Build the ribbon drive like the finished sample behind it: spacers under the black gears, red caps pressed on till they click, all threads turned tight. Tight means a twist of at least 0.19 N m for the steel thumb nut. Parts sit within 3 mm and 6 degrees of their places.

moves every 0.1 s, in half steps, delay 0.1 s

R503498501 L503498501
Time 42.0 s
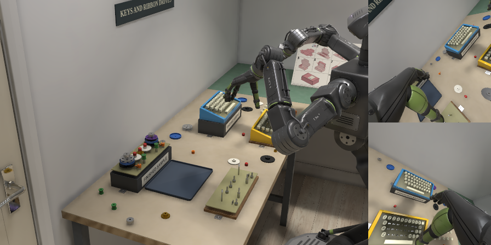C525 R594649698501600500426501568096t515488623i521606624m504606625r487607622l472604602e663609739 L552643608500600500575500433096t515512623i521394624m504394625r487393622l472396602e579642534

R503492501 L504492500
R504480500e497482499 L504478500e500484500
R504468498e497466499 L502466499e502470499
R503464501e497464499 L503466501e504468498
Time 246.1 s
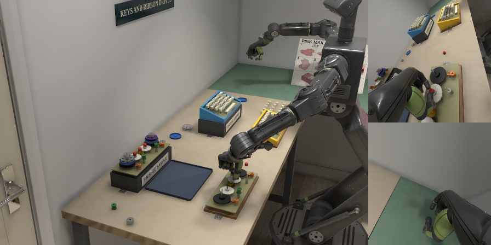C525 R602673854500600500427500568009t517530606i518565608m506543574r490540566l478539559e696621830 L543707579499600501520501402002t518466605i518442607m507455563r490457556l478458551e606632582

L502520499
L502512499
L502506499
L502502499
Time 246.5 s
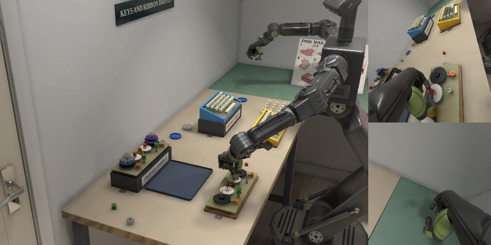C525 R602673854500600500426500568009t517530606i518565608m506543574r490540566l478539559e696621830 L543706579500600501519501402002t518466606i518442607m507455563r490457556l478458551e606632582

hold
L504502498
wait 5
L502502499t502483490i504517490m500499499
L502500499t502487493i503513493l500500499
L502498499t501490495i502511495
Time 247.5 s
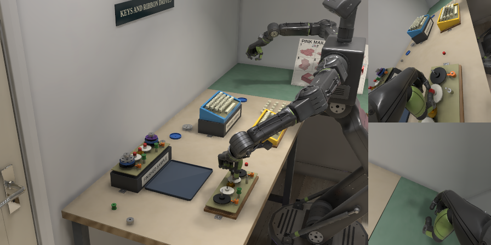C525 R601673854500600500427500568009t517530606i518565608m506543574r490540566l478539559e696621830 L543706579501600500519500402002t517466607i518443608m506455563r490457556l478458551e607631581

Lt501492496i502509496
L503496497t501493496i502507496
Lt500494497i501506497
L504496498t500495497l500500501
Lt500496498i500505497m500501501r500500501
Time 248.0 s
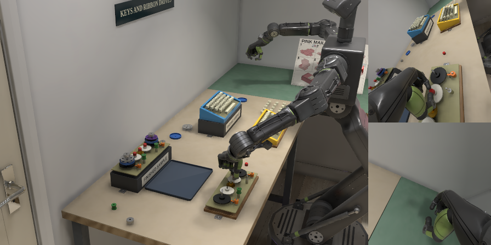C525 R601673854500600500427500568009t517530606i518565608m506543574r490540566l478539559e696621830 L543706579501600500519500402002t518466607i519443609m506454562r490457556l478458550e607631581

Lm500501502l501501502
Lt501497498r500501502
Li501505498m500501502l501501502
Lm500500502r500501502
Lm500500502
Li501504498m500500502l500500501
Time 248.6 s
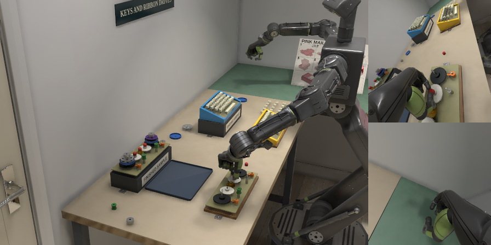C525 R601673854500600500427500568009t517530606i518565608m506543574r490540566l478539559e696621830 L543706579501600500519500402002t517466606i518443609m507456566r490458559l479459553e607631581

Lr500500501
hold
Lm500500501l501500501
Lt500498499i500503498l500500501
Lt500499500i500501500l500501500
Lt500501500i500499500m500500499l500500499
Lt500504500i500497500
Lt500506500i500495500
Lt500503500i499493499m500500503r500500502l500500502
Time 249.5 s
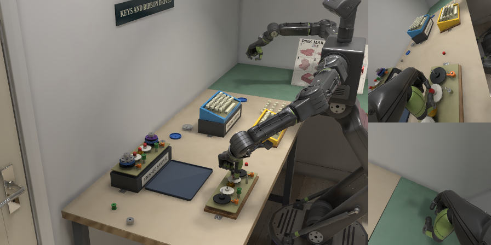C525 R601673854500600500427500568009t517530606i518565608m506543574r490540566l478539559e696621830 L543706578501600500519500402004t517468606i518441609m507456567r490458560l478460554e607631581

Li499496499m500500505r500502503l500500503
Lm500500506r500501505l500500503
R503498501 L501494502m500500504r500501503
L503484503i500501500m500500503r500500502l500500502
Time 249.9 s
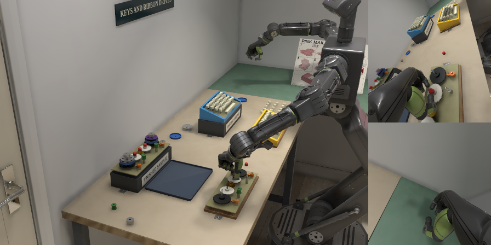C525 R601673853500600500427500568009t517530606i518565608m506543574r490540566l478539559e696621830 L543706578501600500519500402009t517470606i517436608m507456572r490460564l478460557e607631581

L505470507r500500502
L513456521500498500500
L520448537500496500500
L525452548500494500500l501501502
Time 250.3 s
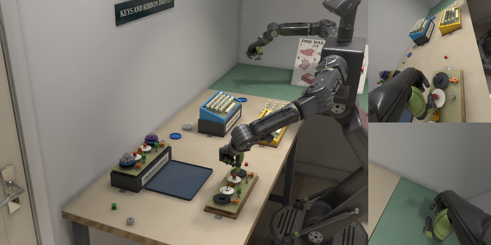C525 R601673853500600500427500568009t517530606i518565608m506543574r490540566l478539559e696621830 L544699581500600500520500402008t517470606i518436608m507456574r490460566l478460558e611628579

L525464554500492500500
L527482564500492500500l501501501
L531500574502492499500
L535524576502490499500
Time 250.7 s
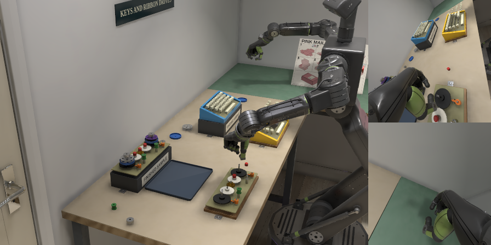C525 R601673854500600500427500568009t517530606i518565608m506543574r490540566l478539559e696621830 L549693594500600500525500403008t517470606i518436608m507456574r490460566l479461560e622622575

L534544575500490500500
L531554572500492500500
L529554568500492500500
L524550557500492500500
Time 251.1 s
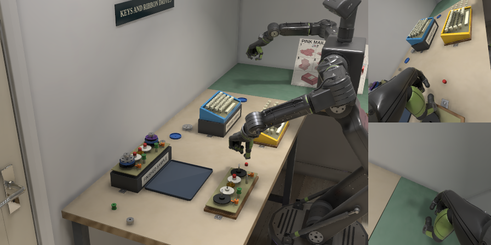C525 R601673854500600500427500568009t517530606i518565608m506543574r490540566l478539559e696621830 L556703610500600500532500405008t517470606i518436608m507456574r490460566l479461560e626619574

L519544544
L514534529500498500500
L509524516
L504514505
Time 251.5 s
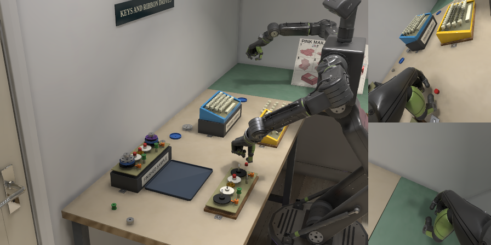C525 R601673854500600500427500568009t517530606i518565608m506543574r490540566l478539559e696621830 L560712619500600499535499406008t517470606i518436608m507456574r490460566l479461560e623620575

L501508502
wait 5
L500498500
hold
hold
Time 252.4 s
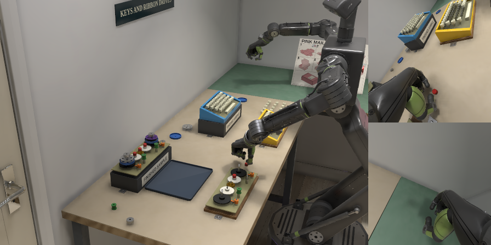C525 R601673854500600500427500568009t517530606i518565608m506543574r490540566l478539559e696621830 L560714619500600500535500406008t517470606i518436608m507456574r490460566l479461560e622621575

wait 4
L503504503500498500500t500504500i500496499
L507510506
L508514503i500497500
L504514500
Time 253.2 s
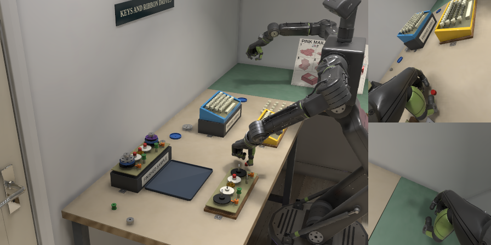C525 R601673854500600500427500568009t517530606i518565608m506543574r490540566l478539559e696621830 L561715620500600500536500407013t517473606i518433607m507456574r490460566l479461560e622621575

L500510500
L500506500
hold
hold
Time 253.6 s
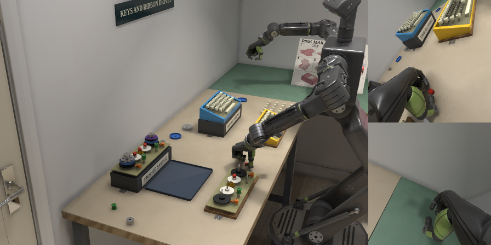C525 R601673854500600500427500568009t517530606i518565608m506543574r490540566l478539559e696621830 L561718620500600500536500407014t518474606i518433608m507456574r490460566l479461560e621622575

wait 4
L503496501t500495500i500505500
hold
Li500505500
Li501505500
Lt500499500i501505500
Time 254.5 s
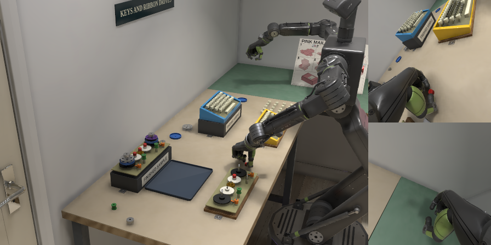C525 R601673854500600500427500568009t517530606i518565608m506543574r490540566l478539559e696621830 L561717620500600500536500407007t518469606i518437608m507456574r490460566l479461560e621622575

Lt500503500i501505500
Lt500504500i501505500
Li500505500
Li500505500
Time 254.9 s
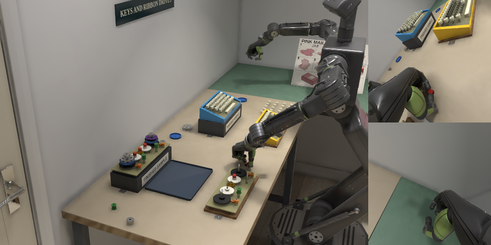C525 R601673854500600500427500568009t517530606i518565608m506543574r490540566l478539559e696621830 L561718620500600500536500407006t518471606i519443608m507456574r490460566l479461560e621622575

Lt500499500i500501499
Lt500495499i500502498m500500498r500500498l500500499
Lt500495500i500502500m499500500r499500500l500501500
L503496501t500499500i500501500
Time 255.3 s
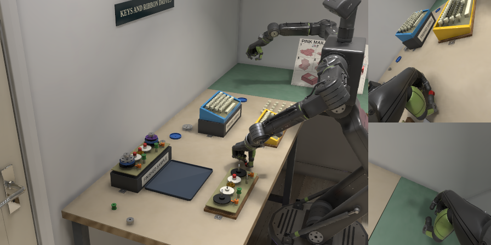C525 R601673854500600500427500568009t517530606i518565608m506543574r490540566l478539559e696621830 L561718620500600500536500407004t517471606i519446608m507456574r490460566l479461559e621622575

L503490501t500499499i501504498m500500499r500500499l500500499
L499480498t500498497i501506496m500500497r500500497l501500497
L495468487501498502500t500496498i501506497
L492458475501494502500m500500497r500500497l501499497
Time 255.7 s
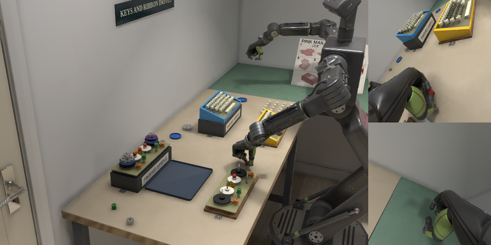C525 R601673854500600500427500568009t517530606i518565608m506543574r490540566l478539559e696621830 L561715620500600500536500407004t518470607i519446608m506456572r490460565l479461558e622621575

L486448462502492499500m500500497r500500497e527490493
L481442450502490499500m500500497l500500498
L473436437500488500500m500500497r500500497l500500498
L469432428500486500500
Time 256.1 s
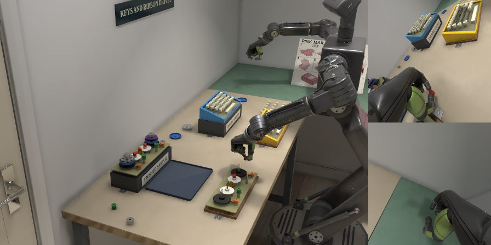C525 R601673854500600500427500568009t517530606i518565608m506543574r490540566l478539559e696621830 L557705613500600501541501409003t518469608i519445609m506456569r490460561l479460555e627619574

L469432426500486500500m500500497r500499498l500499498
L471440427500486500500
L471462427500486500500
L469486426500486500500m500499499r500499499l500499499
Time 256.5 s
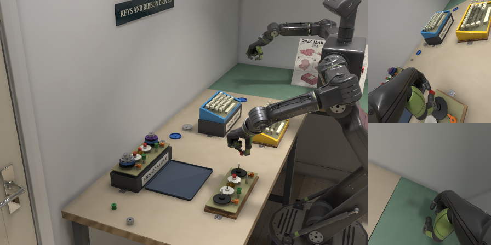C525 R601673854500600500427500568009t517530606i518565608m506543574r490540566l478539559e696621830 L551691597500600500550500414003t518469608i519445609m506456565r490459559l478460553e630617573

L462512421500484500500
L460530417500482500500
L465538424498484501500
L473538437498488501500
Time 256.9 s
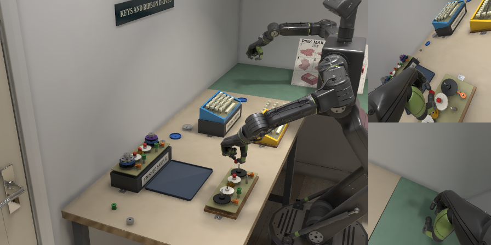C525 R601673854500600500427500568009t517530606i518565608m506543574r490540566l478539559e696621830 L543693579500600501561501421003t518469608i519445609m506455564r490459558l478459552e624621574

L485534459498492501500
L491530480
L499520494
L502508499
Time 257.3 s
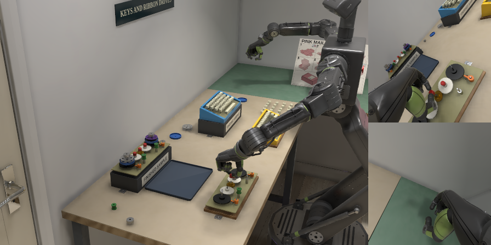C525 R601673853500600500427500568009t517530606i518565608m506543574r490540566l478539559e696621830 L539701570500600500565500424003t518469608i519445609m506455564r490459558l478459552e616626577

hold
L501498502
hold
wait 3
L503498503
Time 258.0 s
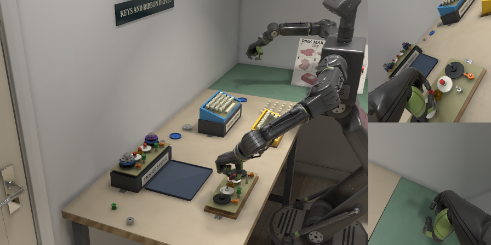C525 R601673854500600500427500568009t517530606i518565608m506543574r490540566l478539559e696621830 L539703569500600500565500424003t518469608i519445609m506455564r490459558l478459552e615626577

hold
hold
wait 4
L502500499501500497500
L502502499500500496500
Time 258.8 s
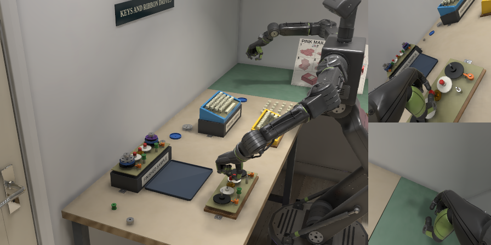C525 R601673854500600500427500568009t517530606i518565608m506543574r490540566l478539559e696621830 L539703570500600500565500424003t518469608i519445609m506455564r490459558l478459552e615626577

hold
L502500499
L503502501
L503504501
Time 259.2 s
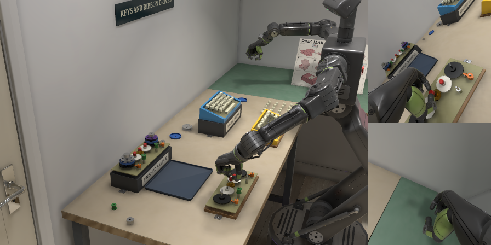C525 R601673854500600500427500568009t517530606i518565608m506543574r490540566l478539559e696621830 L539703569502600500565499424003t518469608i519445609m506455564r490459558l478459552e614627578

L503502501
L502502499
L503502501
L503502501
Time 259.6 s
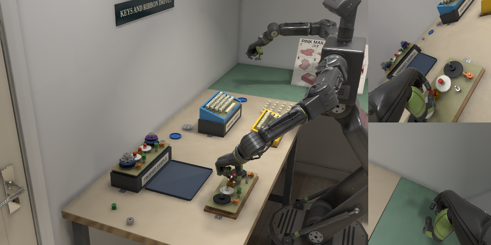C525 R601673854500600500427500568009t517530606i518565608m506543574r490540566l478539559e696621830 L539705569502600500565499424003t518469608i519445609m506455564r490459558l478459552e614627578

hold
Lt499498498r500499499
hold
hold
